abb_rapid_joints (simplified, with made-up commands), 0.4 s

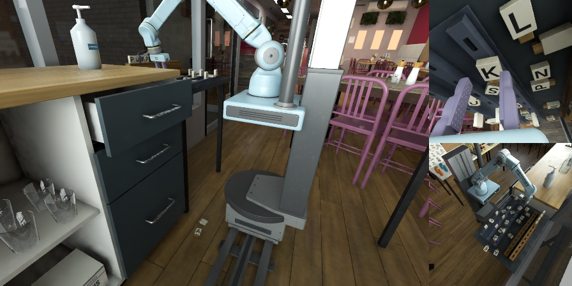R joints -20 42 -13 89 -20 63 95, 610 74 872, -4 -21 -98, 98 -18 0, 37. Torso joints 453. Base. Camera -127 988 982, 37 -83 -42, -91 -42 3
MoveAbsJ [-20.0,42.4,-13.4,89.0,-20.2,62.9,94.9], v10, fine, tool0;
g_MoveTo 36.8;
Set_torso [452.8];
Set_base [0.0,0.0,0.0];

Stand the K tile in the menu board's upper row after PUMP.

MoveAbsJ [-19.9,42.9,-13.3,89.4,-19.5,61.6,95.4], v10, fine, tool0;
